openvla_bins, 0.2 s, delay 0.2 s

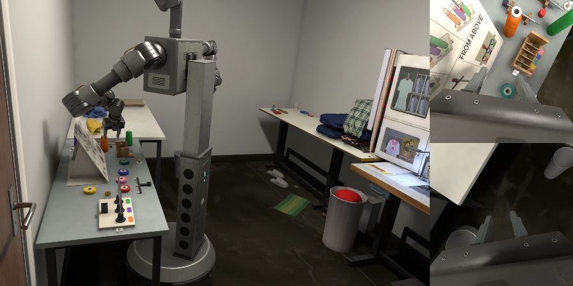R -145 -247 2521, -52 71 48, 47 -23 85, 38. L -587 -39 1865, -32 73 61, 82 -11 56, 62. Base. Camera 750, 9 -95 -31

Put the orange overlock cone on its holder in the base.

128 128 128 128 128 128 88 109 121 155 124 149 135 158 128 128 128
